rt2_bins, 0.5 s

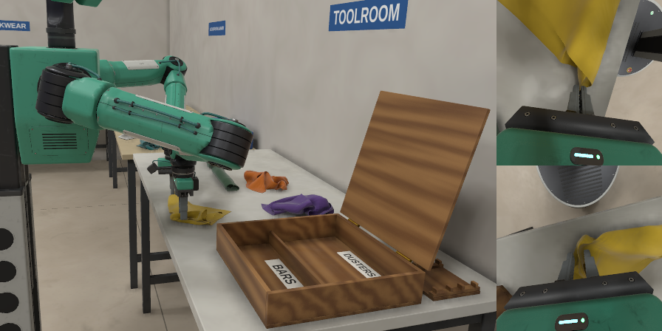R 380 -67 876, 0 0 -100, 2 100 0, 20. L 382 144 878, 0 0 -100, -100 4 0, 3. Base. Camera 175 -1433 1378, 28 93 -24, 96 -28 4

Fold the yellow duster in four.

0 131 126 146 129 128 128 162 128 128 128 128 128 128 255 128 128 128
